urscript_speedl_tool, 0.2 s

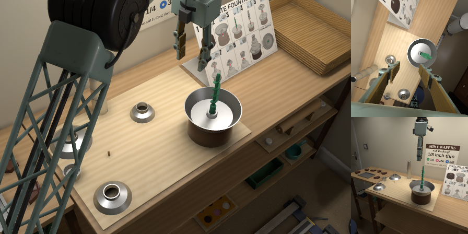R 83 833 947, 1 100 0, 79 0 -62, 72. Base. Camera 1187, 3 77 64, 100 -4 0

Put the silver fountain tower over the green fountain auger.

speedl(in_tool([-0.100, -0.209, 0.032, 0.00, 0.00, 0.00]), a=5)
rq_move(151)
set_base([0.000, 0.000, 0.00])
